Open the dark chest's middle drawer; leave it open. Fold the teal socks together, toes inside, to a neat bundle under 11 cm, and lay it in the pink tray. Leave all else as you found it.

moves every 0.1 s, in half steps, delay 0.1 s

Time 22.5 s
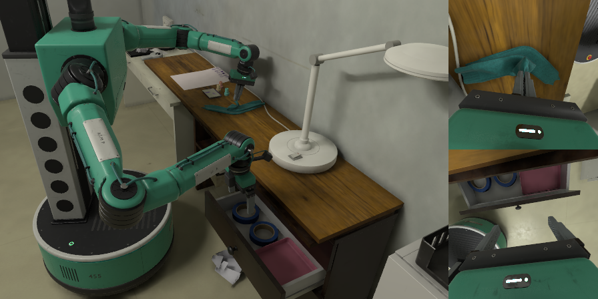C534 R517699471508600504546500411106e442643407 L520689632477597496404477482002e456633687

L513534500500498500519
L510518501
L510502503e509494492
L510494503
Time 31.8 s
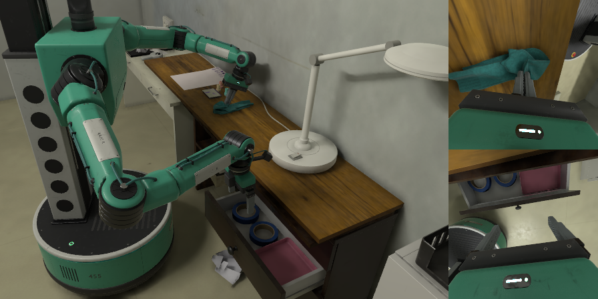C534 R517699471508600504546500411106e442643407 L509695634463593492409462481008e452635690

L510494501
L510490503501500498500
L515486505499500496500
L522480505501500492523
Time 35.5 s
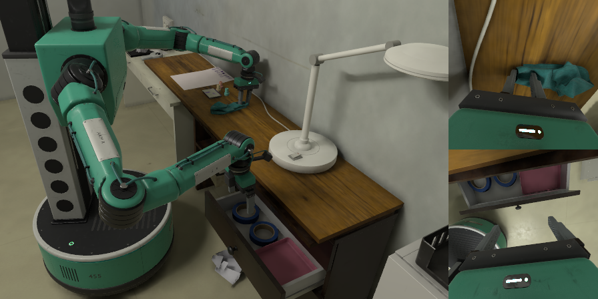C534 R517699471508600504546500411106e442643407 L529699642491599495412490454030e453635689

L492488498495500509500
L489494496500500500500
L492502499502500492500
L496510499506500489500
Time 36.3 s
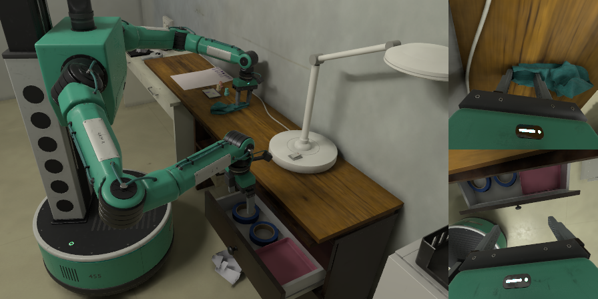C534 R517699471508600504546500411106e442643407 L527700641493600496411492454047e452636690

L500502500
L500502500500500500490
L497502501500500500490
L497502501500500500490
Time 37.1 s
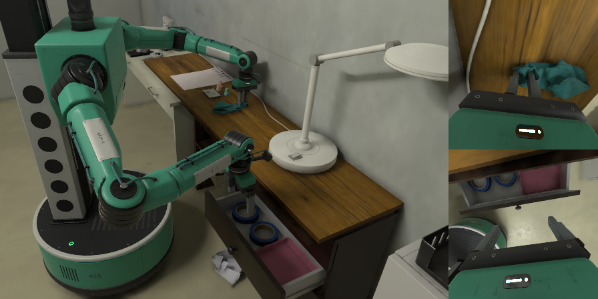C534 R517699471508600504546500411106e442643407 L527700641493600497412493454019e451636690

L499502502500500500491
L499502502500500500495
hold
hold
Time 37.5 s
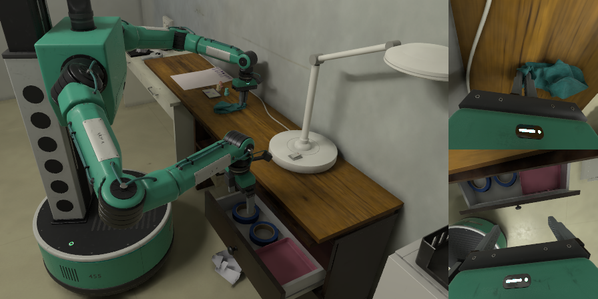C534 R517699471508600504546500411106e442643407 L527700641493600496412492454006e451636690

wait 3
L494482498
L489460496501500498500e497478510
L484446492501500496500
L478442489502500494500
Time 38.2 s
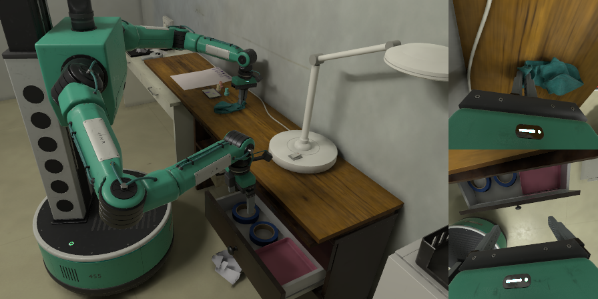C534 R517699471508600504546500411106e442643407 L526696641494600497411493454006e451634692

L470446484506500487500
L462454481510500482500
L458460480511500480500
L455468477511500478500
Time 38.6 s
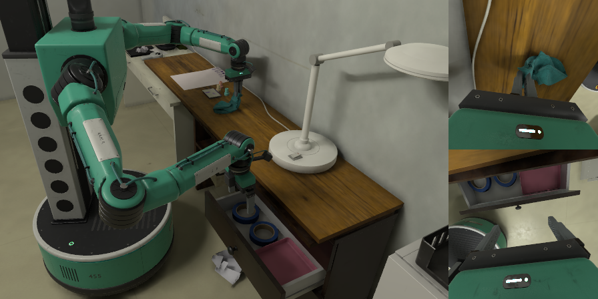C534 R517699471508600504546500411106e442643407 L520685637503600501411503454006e447629696

L452482474512500477500
L448496472513500475500
L450508473512500477500
L456516475511500478500
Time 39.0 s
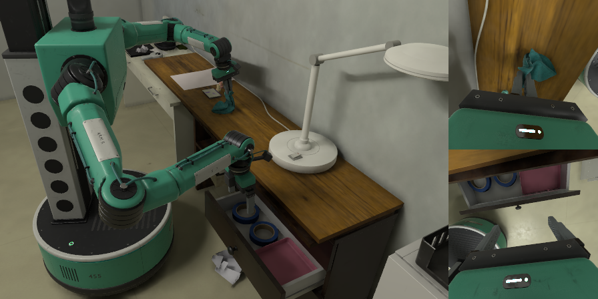C534 R517699471508600504546500411106e442643407 L510681632521597511414523455006e442628699

L466528482508500484500
L477538488505500491500
L485540493
L490538497501500498500
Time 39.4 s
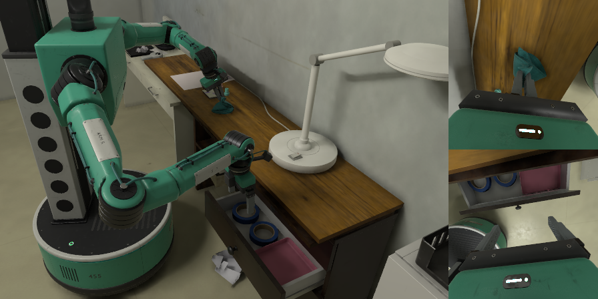C534 R517699471508600504546500411106e442643407 L502687627532593517417537457006e440632700

L492534498e499510497
L494528498e501508496
L496516499e504504495
L498504499500500500514
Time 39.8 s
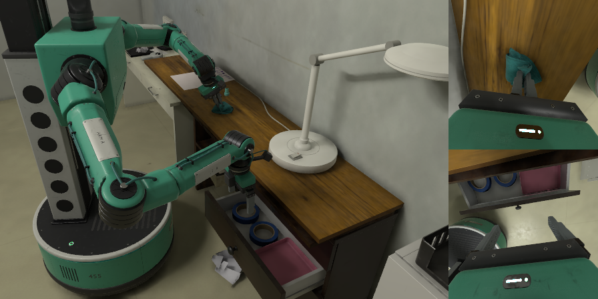C534 R517699471508600504546500411106e442643407 L501694627533593517418537457006e440635699

L494496498
L489494496499500504500
L487492496496500505500
L485488493496500505500
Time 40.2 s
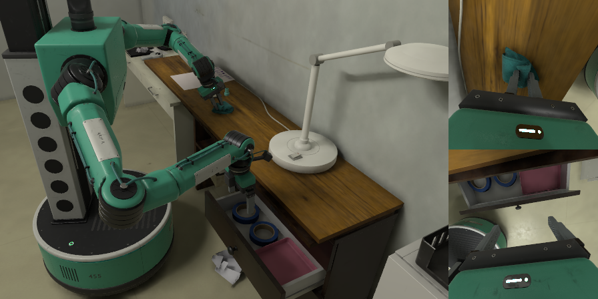C534 R517699471508600504546500411106e442643407 L500695626532593517417536457020e440634699

L482478492495500509500
L480466491494500511500
L482454498493500515500
L485446506492500518500
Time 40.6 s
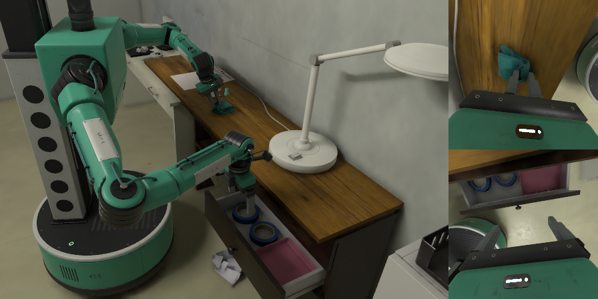C534 R517699471508600504546500411106e442643407 L496690624526596513415529456020e440633700

L490444511490500518500
L492452510493500515500
L496470507495500509500
hold
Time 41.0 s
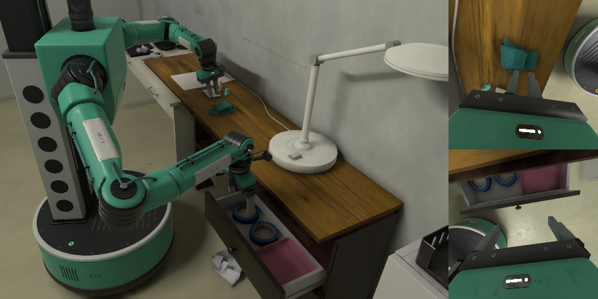C534 R517699471508600504546500411106e442643407 L494679626514599507412516455020e438627701

hold
hold
R496496524 L486492523499500502540
R495492553 L472486546499500504540
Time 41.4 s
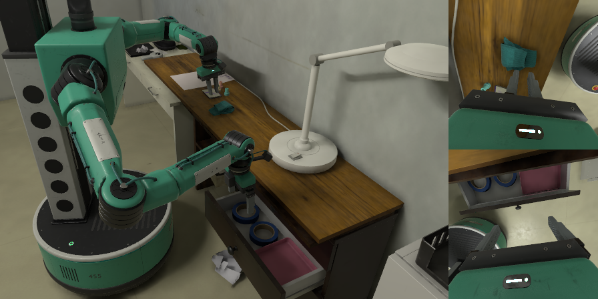C534 R517699471508600504546500411106e442643407 L494678626513599506412514454020e438627702

R493488580 L459480568498500506540
R490486594 L452478583498500508530
R490486602 L448476588496500507500
R489486604 L448474588496500507500
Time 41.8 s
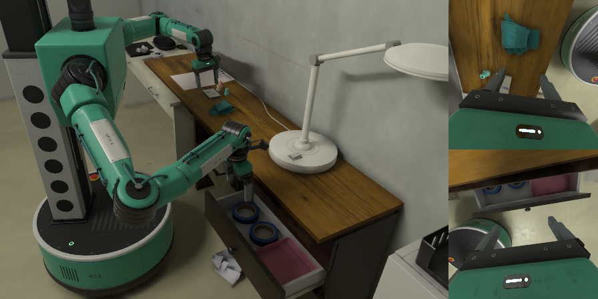C534 R515697486508600504546500411106e450648414 L486674640508600504412509454077e422622709

R489486604 L446474588497500510500
R490486602e559520565 L449474584497500510500
R490488602 L458480570498500508500
R490486600 L469484551499500504500
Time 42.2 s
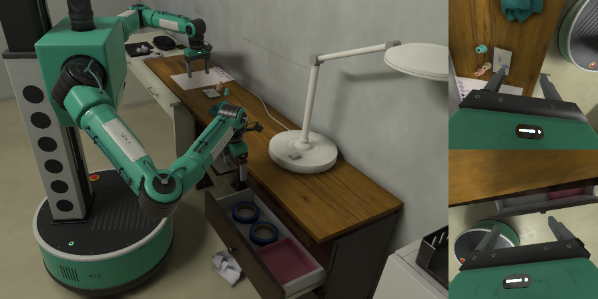C534 R513694509508600504546499411106e463654428 L475669659502600501411503454077e399615715

R492486603 L482490528499500502500
R490486602
R490488600
R490488600 L499498497
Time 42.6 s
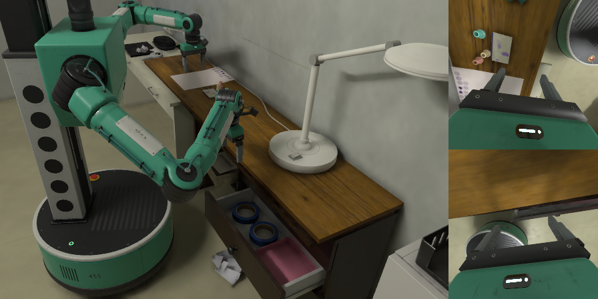C534 R511692532508600504546499411106e474658445 L471667667501600500411500454077e391613715

R490486602e538498588
R488486601e543472579
R490486600e540470583
R491486598e528486589
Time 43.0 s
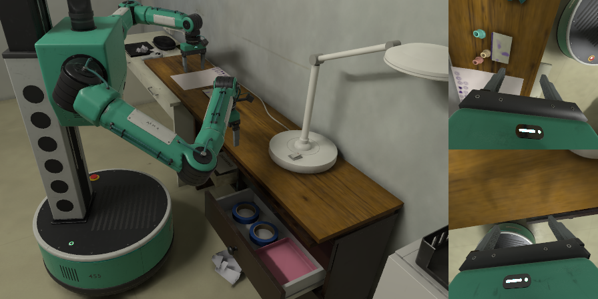C534 R509689555508600504546499411106e483656465 L470667667500600500411500454077e391613715

R490486600503500499500
R490486602
R488486601
R489486597
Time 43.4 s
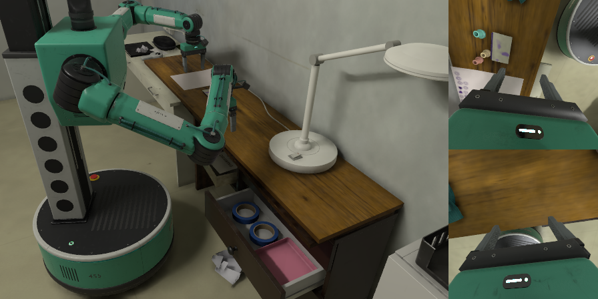C534 R507687577508600504546500411106e488654486 L470667666500600500411500454077e391612715

R490486600
R490486600
R490484602e493472599
R491484598
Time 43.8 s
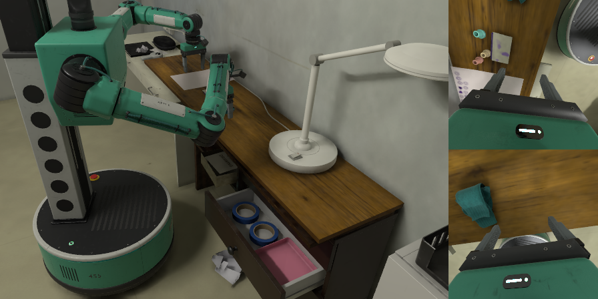C534 R505684600508600504546500411106e488651508 L470667666500600500411500454077e391612715

R491486598
R490488596
R490488581
R493490559501500496500
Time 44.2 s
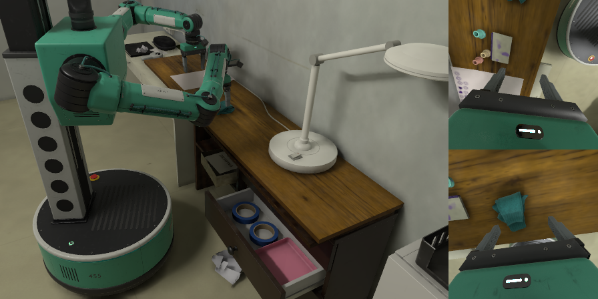C534 R503681621508600504546500411106e484644529 L470667666500600500411500454077e391612715

R499492529
R500496506
hold
hold
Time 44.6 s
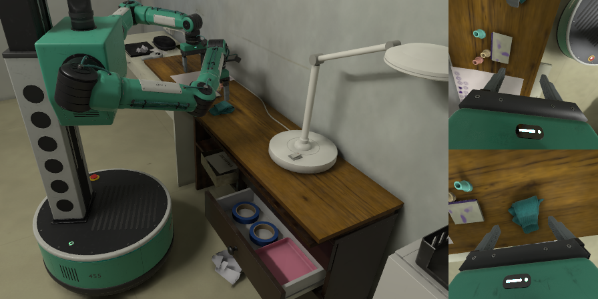C534 R503680630510599504546499411106e481641537 L470667666500600500411500454077e392612715

R496498499
hold
hold
L499498497
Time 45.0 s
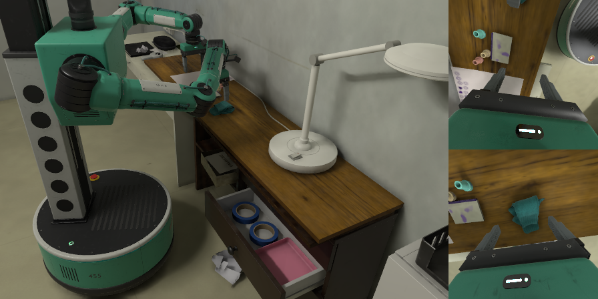C534 R502680630510599504546499411106e481642537 L471667666501600500411500454077e391612715

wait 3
R507510498502486501504 L499496497
R516522497502470501500
R518528495500466500500 L499498497
R516528497500466500500
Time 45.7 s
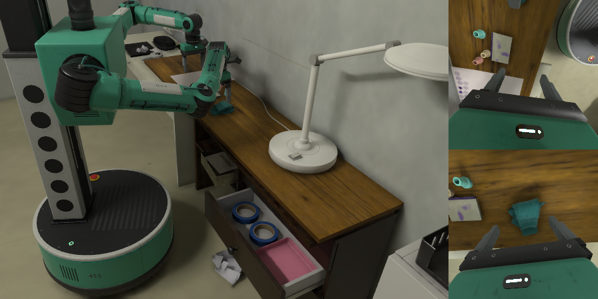C534 R504683630509599506555500417110e481642536 L471666666501600500411500454077e392613715

R514530496500470500500
R513532498501476498500
R509534499e497506501
R504536499500496500500
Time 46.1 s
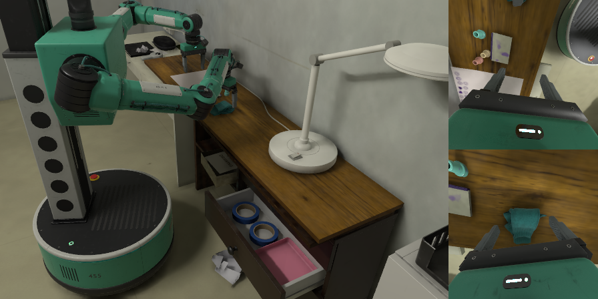C534 R508690629507599507573500431110e481644535 L470667666501600500411500454077e392612715

R502536501
R499534502
R500518500
hold
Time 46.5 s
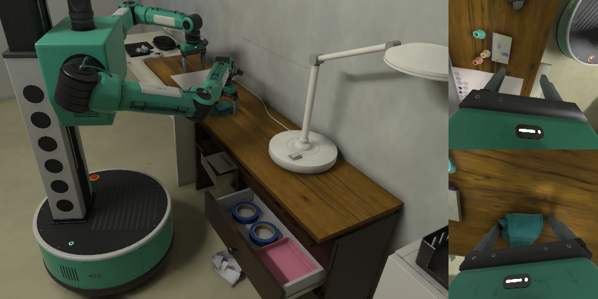C534 R509699630507600507574500433110e479646536 L470667666501600500411500454077e392613715

R501504498501500498460
R501504498501500498460
R499502496498502499460
R499502496498502499490
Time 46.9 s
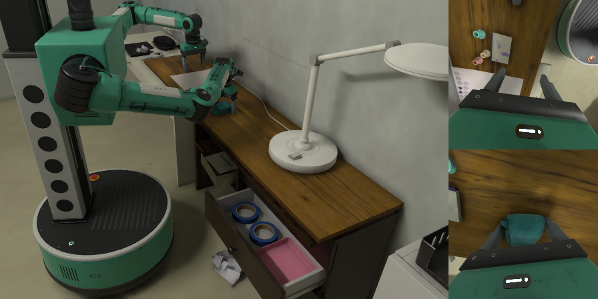C534 R509699630507599508574501433078e479647536 L470667666501600500411500454077e392613715

R501504496499500497490
R501504496499500497490
R496502499500500500490
R496500499500500500490
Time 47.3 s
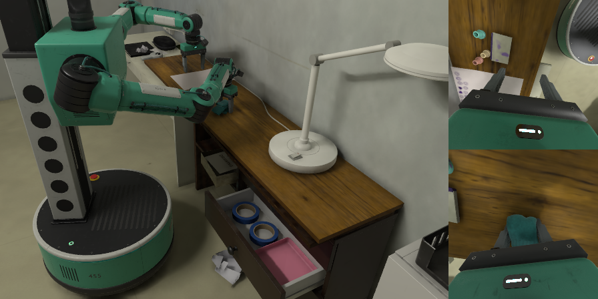C534 R509699630508599507574499432050e479647536 L470667666500600500411500454077e392613715

R498500499500500500490
R498502499500500500490
hold
R499500497502502501490
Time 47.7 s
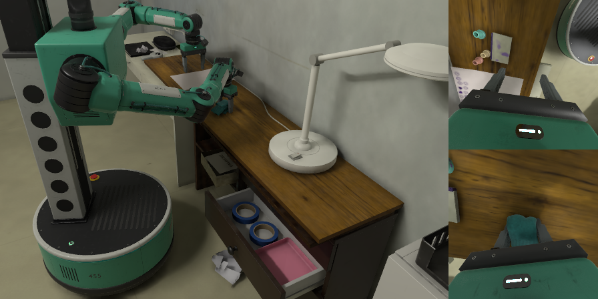C534 R509699630508599507574499433045e479647536 L470667666501600500411500454077e392613715

R499500497502502501490
R499502497500500500500
R499502497500500500497
hold
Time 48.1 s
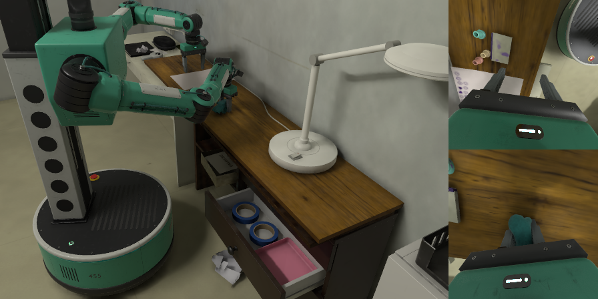C534 R509699630508599508574500432031e479647536 L470667666501600500411500454077e392613715

R498500499499500502500
hold
hold
hold
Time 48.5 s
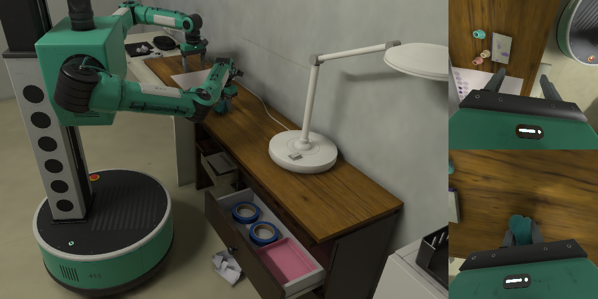C534 R509699630507599507574500432028e479647536 L470667666501600500411500454077e392613715

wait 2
R494484494
R491466489
R487448487
R486442485
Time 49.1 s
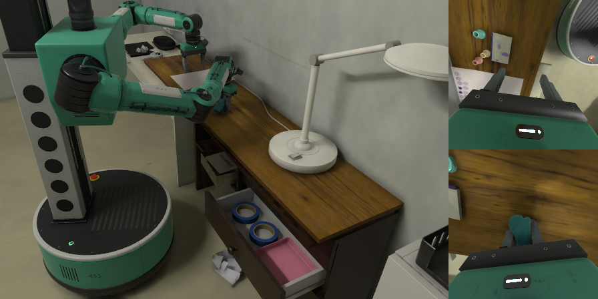C534 R508696629507599507574500432028e480646535 L471667666500600500411500454077e392613715

R487446487
R489458488
R494476494
hold
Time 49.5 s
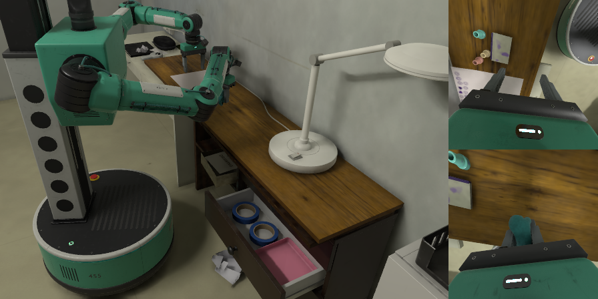C534 R505685626507599508574500432028e483643532 L470667666501600500411500454077e392613715

hold
hold
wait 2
R497498497
hold
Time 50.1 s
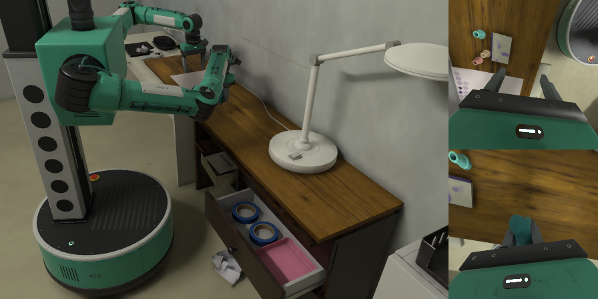C534 R505684626507599507574500432028e483643532 L470667666500600500411500454077e392613715

hold
hold
R502498473500502500500e511498478
R508498444500504500500
R515498416499506502500
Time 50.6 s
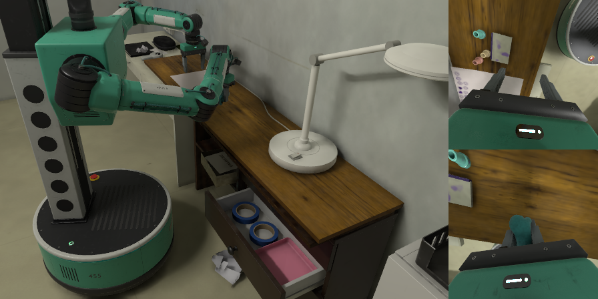C534 R505684624507599507573500432028e484643530 L470667666501600500411500454077e392613715

R517498404499508504500
R518496399499508502500
R518498394497508501500
R518498394497508503500
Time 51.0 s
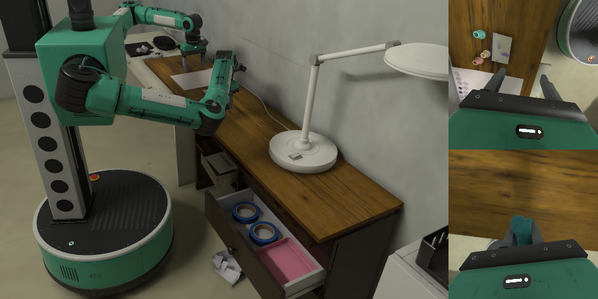C534 R509684604507600507569500428028e489647511 L471667666501600500411500454077e392613715

R520498395497508503500e507504410
R520498395499508504500
R518498394499508504500
R518498394497508501500
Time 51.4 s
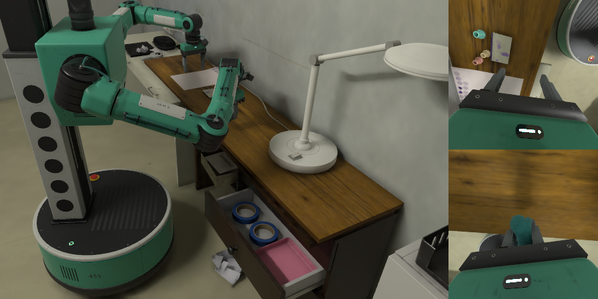C534 R514684582505600505565501424028e490649490 L470667666501600500411500454077e391612715

R519498397497508501500
R519498397497508503500
R520498395497510503500
R518496394499508502500e481492418
